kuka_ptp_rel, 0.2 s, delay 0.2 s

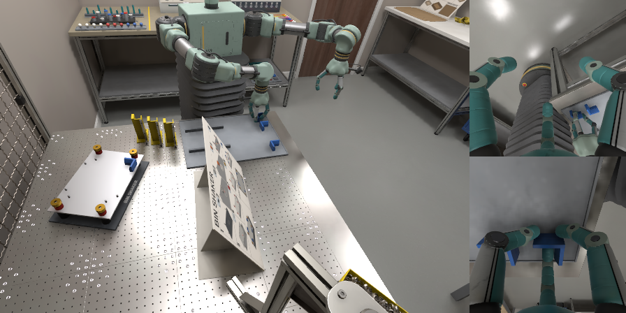R joints 88 -4 -104 97 -121 91 114, 382 111 25, 0 0 -100, -77 63 0, 27, tips 0 -21 147, 19 11 147, -19 11 146. L joints 88 63 -74 93 -138 131 -31, 487 425 178, 0 1 -100, 97 -23 0, 94, tips 0 55 146, 47 -27 147, -47 -27 147. Torso joints 325. Base. Camera 1299 -460 767, -65 33 -69, 40 91 6

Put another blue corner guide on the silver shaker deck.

R: GRIP(15.1)
R: SET_thumb({thumb_x 0.0, thumb_y 1.0, thumb_z -1.4})
R: SET_index({index_x -0.9, index_y -0.8, index_z -1.8})
R: SET_middle({middle_x 2.2, middle_y -1.2, middle_z -1.7})
L: GRIP(93.3)
